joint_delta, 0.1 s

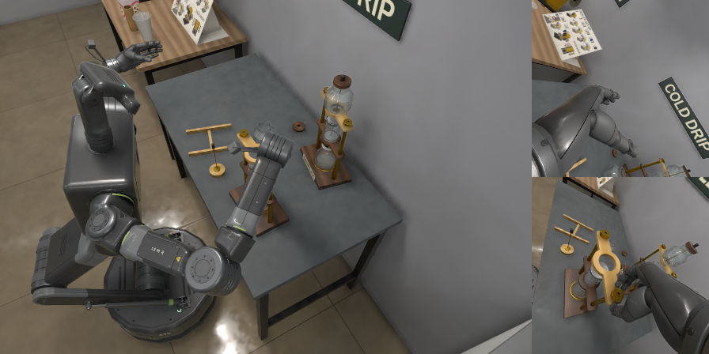R joints 117 43 -80 92 116 -76 -18, 503 -119 330, 0 -1 -100, 33 95 -1, 33, tips 15 23 124, 23 71 126, 6 71 125, -10 40 66, -21 39 59. L joints -6 22 110 143 91 -79 86, 200 491 369, 95 -30 11, -31 -95 7, 96, tips 15 12 123, 21 -106 124, 4 -106 125, -13 -107 122, -28 -104 102. Torso joints 181. Base. Camera 336 -750 1138, 14 59 -79, 97 -23 0

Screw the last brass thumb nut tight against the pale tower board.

R464461538421566420309494t500504500i500495500m500497501r500500500l501499499 B500500500
